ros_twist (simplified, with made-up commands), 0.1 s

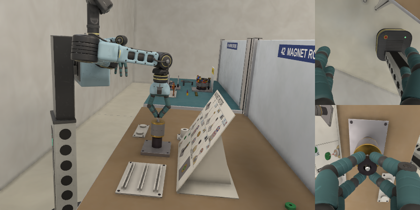R 229 -449 1013, 0 1 -100, -90 44 0, 5, tips 19 -11 130, 19 11 130, -19 10 130, -19 -10 130. L 309 350 1076, 0 0 -100, 0 -100 0, 112, tips 19 66 131, 19 -66 131, -19 -66 131, -19 66 131. Base. Camera -249 -1453 1314, 41 88 -23, 91 -41 5

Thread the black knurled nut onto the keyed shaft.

right_twist: {linear: {x: -0.004, y: -0.004, z: -0.021}, angular: {x: 0.00, y: 0.00, z: 0.00}}
right_gripper: {position: 0.000}
right_thumb: {thumb_x: 0.000, thumb_y: 0.000, thumb_z: 0.000}
right_index: {index_x: 0.000, index_y: 0.000, index_z: 0.000}
right_middle: {middle_x: 0.000, middle_y: 0.000, middle_z: 0.000}
right_ring: {ring_x: 0.000, ring_y: 0.000, ring_z: 0.000}
left_twist: {linear: {x: 0.000, y: 0.000, z: 0.000}, angular: {x: 0.00, y: 0.00, z: 0.00}}
left_gripper: {position: 0.112}
left_thumb: {thumb_x: 0.000, thumb_y: 0.000, thumb_z: 0.000}
left_index: {index_x: 0.000, index_y: 0.000, index_z: 0.000}
left_middle: {middle_x: 0.000, middle_y: 0.000, middle_z: 0.000}
left_ring: {ring_x: 0.000, ring_y: 0.000, ring_z: 0.000}
cmd_vel: {linear: {x: 0.000, y: 0.000}, angular: {z: 0.00}}
